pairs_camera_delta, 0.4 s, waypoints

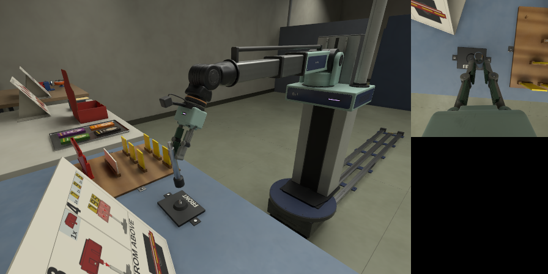R -80 45 597, -34 94 1, -70 -26 66, 17. Camera 419, -3 -92 -39

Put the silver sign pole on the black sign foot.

position x=+12 y=+19 z=-27 rotation rx=-7.4 ry=-12.4 rz=+0.6 grip=-17
